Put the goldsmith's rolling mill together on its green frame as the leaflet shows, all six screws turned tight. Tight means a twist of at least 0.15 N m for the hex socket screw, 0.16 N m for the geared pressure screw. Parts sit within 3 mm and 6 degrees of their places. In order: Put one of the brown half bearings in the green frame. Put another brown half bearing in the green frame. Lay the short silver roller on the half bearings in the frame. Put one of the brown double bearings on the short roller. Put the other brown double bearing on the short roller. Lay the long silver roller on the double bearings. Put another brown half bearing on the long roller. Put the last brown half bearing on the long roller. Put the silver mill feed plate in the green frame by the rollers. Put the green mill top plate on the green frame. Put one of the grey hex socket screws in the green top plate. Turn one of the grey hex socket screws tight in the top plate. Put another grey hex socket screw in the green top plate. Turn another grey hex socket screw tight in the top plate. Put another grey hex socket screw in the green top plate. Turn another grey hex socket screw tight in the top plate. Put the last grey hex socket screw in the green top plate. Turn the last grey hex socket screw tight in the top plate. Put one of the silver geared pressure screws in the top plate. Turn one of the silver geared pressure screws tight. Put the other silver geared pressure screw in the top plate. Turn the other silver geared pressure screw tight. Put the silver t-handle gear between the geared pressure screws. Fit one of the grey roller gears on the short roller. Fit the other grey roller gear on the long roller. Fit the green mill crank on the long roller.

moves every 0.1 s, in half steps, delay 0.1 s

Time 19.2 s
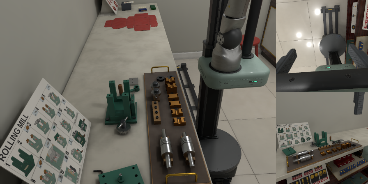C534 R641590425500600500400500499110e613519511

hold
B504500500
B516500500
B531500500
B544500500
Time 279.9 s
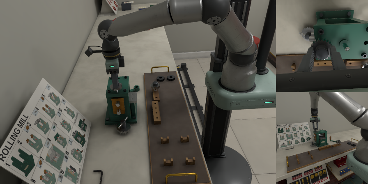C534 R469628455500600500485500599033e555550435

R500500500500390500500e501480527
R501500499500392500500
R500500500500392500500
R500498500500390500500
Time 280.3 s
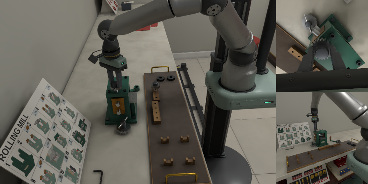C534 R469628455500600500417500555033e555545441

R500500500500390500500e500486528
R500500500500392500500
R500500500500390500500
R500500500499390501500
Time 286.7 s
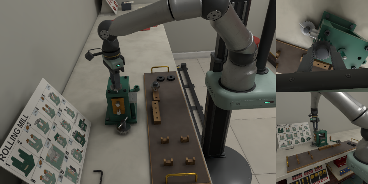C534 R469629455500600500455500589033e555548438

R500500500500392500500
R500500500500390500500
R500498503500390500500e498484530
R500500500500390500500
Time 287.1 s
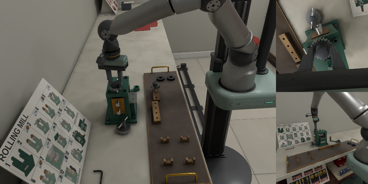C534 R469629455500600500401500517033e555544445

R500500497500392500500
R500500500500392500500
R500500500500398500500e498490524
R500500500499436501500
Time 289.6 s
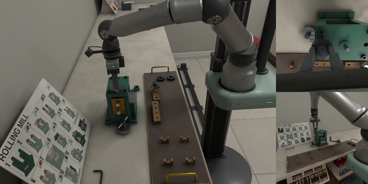C534 R469629455500600500491500600027e555551434

R500498500500610500500e495530469
R500498500500610500500
R500498500500608500500
R500498500500608500500e493532476
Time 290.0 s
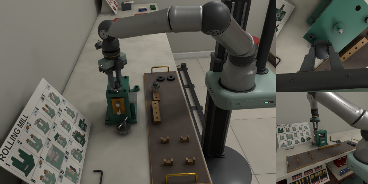C534 R469629455500600500568500573027e554557427

R500498500500610500500
R500498500501610499500
R500498500501608499500e492534480
R500498500500610500500
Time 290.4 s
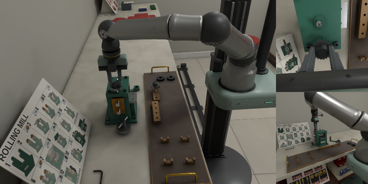C534 R469629455500600500599500489027e554564422

R500498500500610500500e492532483
R500498500500610500500
R500498500500610500500e489530489
R500498500500602500500
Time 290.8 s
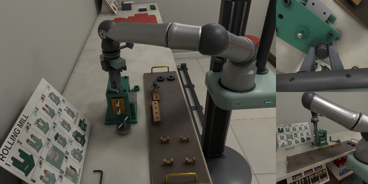C534 R469629455500600500558500419027e552571418

R500498500500562500500
R500498500500522500500
hold
hold
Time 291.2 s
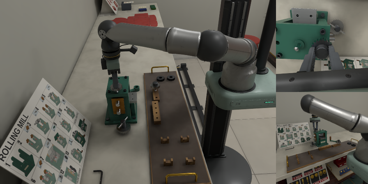C534 R469629455500600500513500401027e551574417

R500498500500500500510
R500500500500492500506
R500500500500454500500e500490506
R500502500500412500500
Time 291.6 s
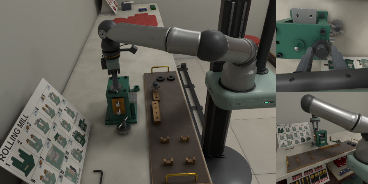C534 R469629455500600500513500401036e551574417

R500500500500394500500e504474513
R501498501500390500500
R500500500500390500500e504472516
R500500500500390500500
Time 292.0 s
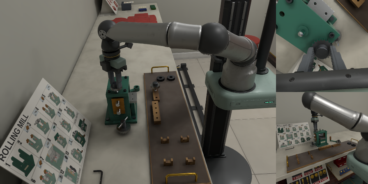C534 R469629455500600500578500437033e553569420

R500500500500392500500e504472518
R501500501500392500500
R500500500500390500500
R500500500500390500500e503472523
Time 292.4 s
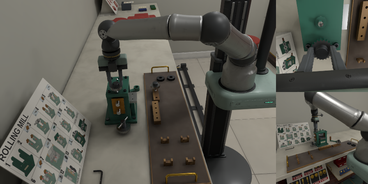C534 R469629455500600500599500515033e554562424

R500500500500392500500
R500500500500392500500
R500498500500390500500e502472525
R500498500500390500500
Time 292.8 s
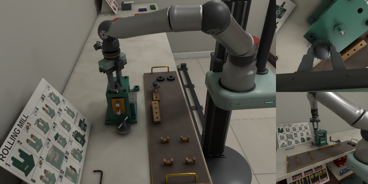C534 R469629455500600500555500583033e555555429

R500500500500392500500
R499500501500390500500e501476530
R500500500500390500500
R501500499500390500500
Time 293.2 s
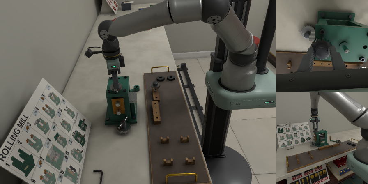C534 R469629455500600500475500597033e555550436

R501498501500390500500e501480530
R500500500500392500500
R499500499500392500500
R500500500499390501500
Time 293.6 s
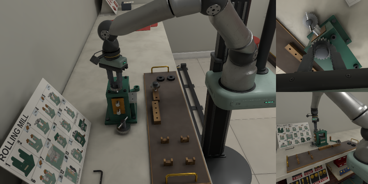C534 R469629455500600500411500546033e555545443

R500500500499390501500e500486528
R500500500500390500500
R501500499500392500500
R500500500500400500500
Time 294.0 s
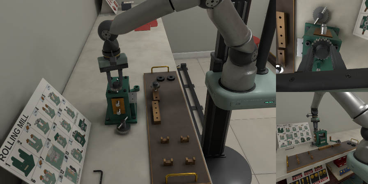C534 R469629455500600500406500465033e555542449

R500498500500436500500
hold
R500500500
R499500501500500500467
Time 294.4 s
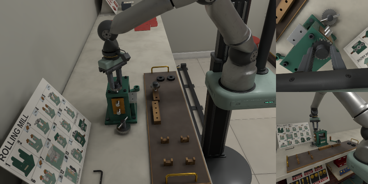C534 R469629455500600500434500425033e554540454

hold
R500500500
hold
R500500500500508500500
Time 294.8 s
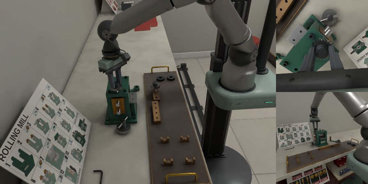C534 R469629455500600500434500425027e554540454

R500500500500548500500
R500500500500588500500e503510472
R500500500500606500500
R500500500500610500500
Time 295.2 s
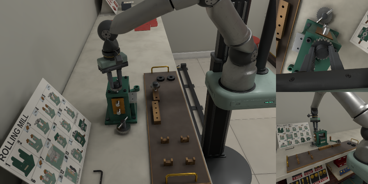C534 R469629455500600500408500461027e555541451

R500500500500610500500
R500500500500608500500e502518465
R500500500501608499500
R500500500501610499500
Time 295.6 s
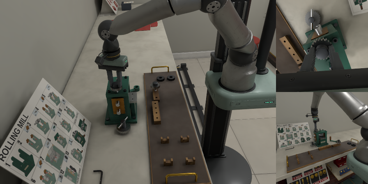C534 R469629455500600499409500542027e555544444

R500500500500610500500
R500500500500610500500e499524465
R500500500500610500500
R500500500501608499500
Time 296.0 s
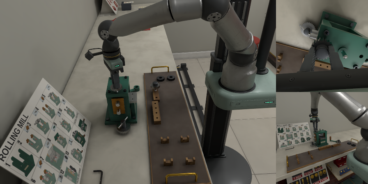C534 R469629455500600500471500596027e555549437

R500500500501608499500e498528469
R500500500500610500500
R500500500500610500500e496530470
R500500500500610500500
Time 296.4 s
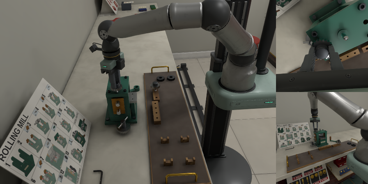C534 R469629455500600500542500591027e555554430

R500500500500610500500
R500498500500610500500e495532474
R500498500500608500500
R500498500501608499500e493534479
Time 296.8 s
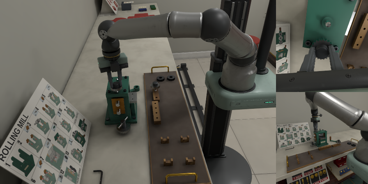C534 R469629455500600500598500520027e554561424

R500498500501610499500
R500498500500610500500e493532482
R500498500500610500500
R500498500500610500500
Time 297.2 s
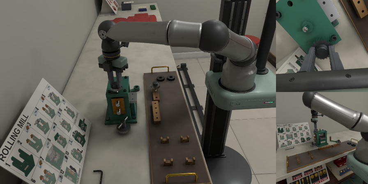C534 R469629455500600500586500450027e553568420

R500498500500610500500e492530486
R500498500500602500500
R500498500500564500500
hold
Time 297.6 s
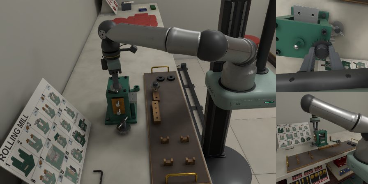C534 R469629455500600500517500401027e551574417

hold
hold
R500498500500500500510
R500498500500500500506
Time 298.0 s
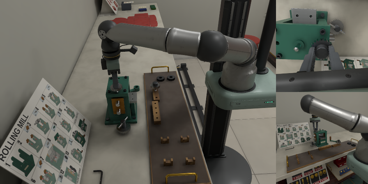C534 R469629455500600500513500401027e551575417

hold
hold
R500500500500474500500
R500500500500430500500e501488507
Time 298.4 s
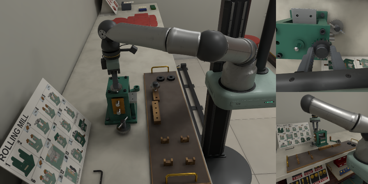C534 R469629455500600500515500401033e551575417

R500500500500402500500
R500500500500392500500e504472513
R501500501500390500500
R500500500500390500500e505470517
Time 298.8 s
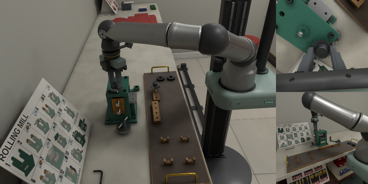C534 R469629455500600500578500437033e552570419

R500500500500390500500
R500500500500390500500e504472518
R500500500500390500500
R500500500500392500500
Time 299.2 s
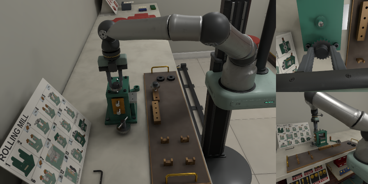C534 R469629455500600500599500516033e553563423

R500498500500392500500e504472524
R500498500500390500500
R500500500500390500500e502472525
R500500500500392500500
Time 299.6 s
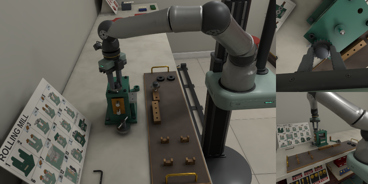C534 R469629455500600500555500584033e555557428

R500500500500390500500
R501500501500390500500e502476528
R500500500500390500500
R499500499500390500500
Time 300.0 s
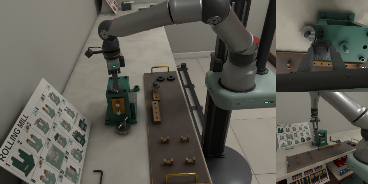C534 R469629455500600500475500597033e555550435

R500498500500392500500e500478531
R500500500500392500500
R500500500500390500500
R500498500500390500500e500482528
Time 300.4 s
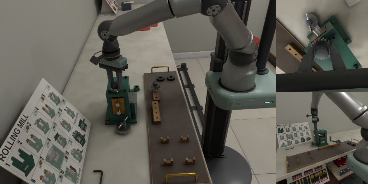C534 R469629455500600500411500546033e555546442

R500500500500392500500
R500502500500390500500
R500500503499390501500
R500498500499390501500e498490527
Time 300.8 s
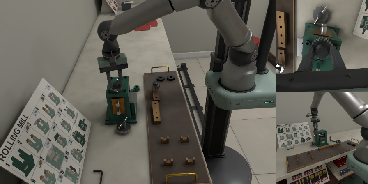C534 R469629455500600500406500465033e555542449

R501500499500416500500
R501500499500460500500
hold
hold
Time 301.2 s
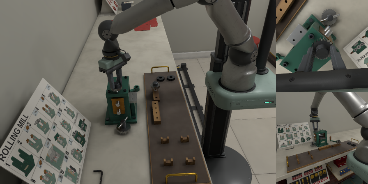C534 R469629455500600500434500425033e555540453

R500500500500502500467
R500500500
hold
hold
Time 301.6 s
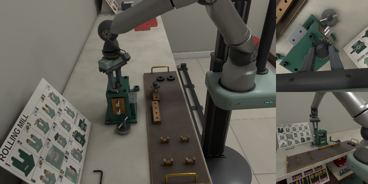C534 R469629455500600500434500425027e555540453

R500500500500524500500
R500500500500570500500
R500500500501600499500
R500500500501608499500
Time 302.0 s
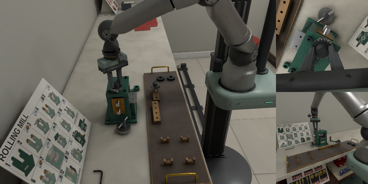C534 R469629455500600500412500452027e555541451

R500500500500610500500e502516465
R500500500500610500500
R500500500501608499500
R500500500500608497500
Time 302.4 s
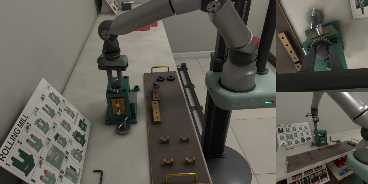C534 R469629455499600500406500533027e555544444

R500500500499610499500e499522465
R500500500500610500500
R500500500501610499500
R500500500500610500500
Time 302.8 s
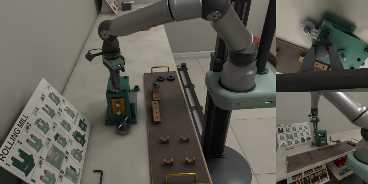C534 R469629455500600500461500592027e555548437

R500500500500610500500e498528469
R500500500500610500500
R500500500500608500500e496530470
R500500500500608500500
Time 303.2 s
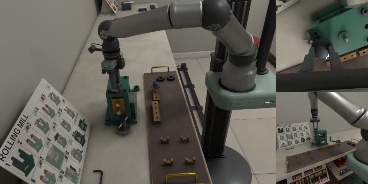C534 R469629455500600500542500591027e555554431

R500500500500610500500
R500500500500610500500e493532473
R500500500500610500500
R500500500500612500500e495534477
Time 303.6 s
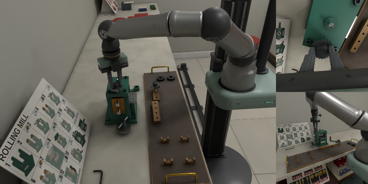C534 R469629455500600500595500531027e554560425

R500500500500612500500
R500500500500612497500e490534481
R500500500500612497500
R500500500500610500500e493532484
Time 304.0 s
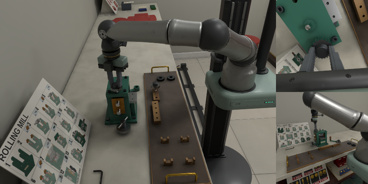C534 R469629455500600500587500450027e553567420

R501502501500612500500
R500502500500612500500
R500502500499588499500e492524491
R501502501500542500500
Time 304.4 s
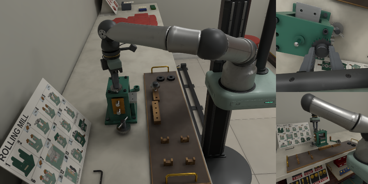C534 R469629455500600500524500403027e552573417

R500502500501512499500
hold
R500502500500502500500
R500502500500502500512
